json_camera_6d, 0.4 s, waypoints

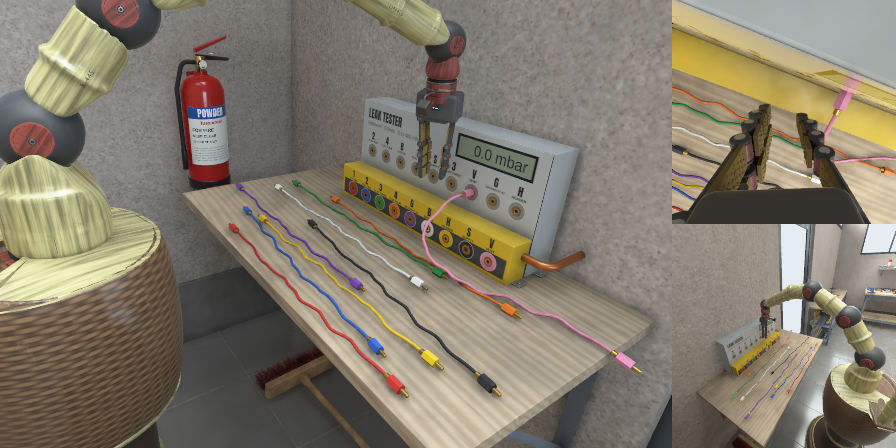R 227 -129 1069, 2 85 52, 84 26 -47, 30. Base. Camera 527, 4 -90 -43
{"arm": {"position": [0.227, -0.129, 1.069], "rotation": [0.539, -0.448, 0.713, 0.842, 0.262, -0.472], "gripper": 0.030}, "base": [0.000, 0.000, 0.000]}

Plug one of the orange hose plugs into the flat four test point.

{"arm": {"position": [0.138, -0.135, 1.158], "rotation": [0.102, -0.527, 0.844, 0.994, 0.077, -0.072], "gripper": 0.030}, "base": [0.000, 0.000, 0.000]}
